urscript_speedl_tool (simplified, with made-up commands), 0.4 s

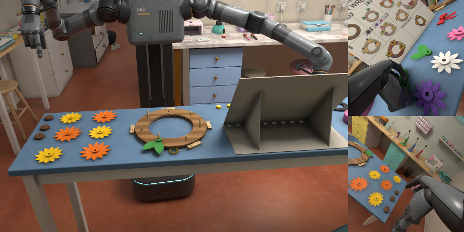R -537 322 1110, 0 100 0, 16 0 -99, 71, tips 17 -13 122, 29 105 124, 6 44 75, -13 40 67. L 574 602 1091, -1 100 -1, 38 1 93, 6, tips 16 -30 107, 25 -61 108, 6 -44 69, -13 -40 60. Base. Camera 603, -1 49 87, 100 2 0

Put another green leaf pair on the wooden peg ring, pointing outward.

right: speedl(in_tool([0.000, 0.000, 0.000, 0.00, 0.00, 0.00]), a=5)
right: rq_move(67)
right: set_thumb([0.000, 0.000, 0.000])
right: set_index([0.000, 0.000, 0.000])
right: set_middle([0.000, 0.000, 0.000])
right: set_ring([0.000, 0.000, 0.000])
left: speedl(in_tool([0.033, -0.027, -0.073, 0.00, 0.00, 0.00]), a=5)
left: rq_move(255)
left: set_thumb([0.000, 0.000, 0.000])
left: set_index([0.000, 0.000, 0.000])
left: set_middle([0.000, 0.000, -0.006])
left: set_ring([0.000, -0.001, -0.002])
set_base([0.000, 0.000, 0.000])
